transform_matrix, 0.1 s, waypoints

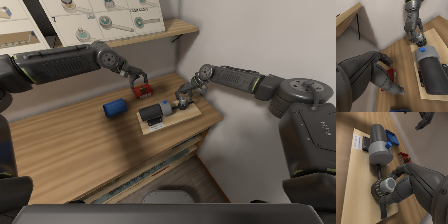R 600 -95 90, 0 -3 -100, 28 96 -3, 57, tips 13 5 105, 20 74 106, 5 74 106, -8 34 56, -18 33 50. L 585 140 200, 0 0 -100, -77 64 0, 70, tips 13 2 105, 20 -81 105, 6 -80 105, -8 -34 56, -17 -33 50. Base. Head 0 50. Camera 131 -1 545, 64 0 -77, 0 -100 0
right matrix: -0.961 0.278 -0.001 0.600 0.278 0.960 -0.027 -0.095 -0.007 -0.026 -1.000 0.090; gripper: 0.057; thumb: 0.013 0.005 0.105; index: 0.020 0.074 0.106; middle: 0.005 0.074 0.106; ring: -0.008 0.034 0.056; little: -0.018 0.033 0.050
left matrix: -0.641 -0.767 0.001 0.585 -0.767 0.641 -0.002 0.140 0.001 -0.002 -1.000 0.200; gripper: 0.070; thumb: 0.013 0.002 0.105; index: 0.020 -0.081 0.105; middle: 0.006 -0.080 0.105; ring: -0.008 -0.034 0.056; little: -0.017 -0.033 0.050
base: 0.000 0.000 0.000
head: -0.001 0.879

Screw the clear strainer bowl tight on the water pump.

right matrix: -0.971 -0.240 0.005 0.599 -0.240 0.971 -0.005 -0.092 -0.004 -0.006 -1.000 0.090; gripper: 0.049; thumb: 0.013 0.009 0.105; index: 0.020 0.071 0.106; middle: 0.005 0.069 0.106; little: -0.017 0.033 0.050
left matrix: -0.641 -0.767 0.001 0.584 -0.767 0.641 -0.002 0.141 0.001 -0.002 -1.000 0.200; index: 0.020 -0.080 0.105; ring: -0.008 -0.034 0.055; little: -0.018 -0.033 0.049
head: -0.005 0.879
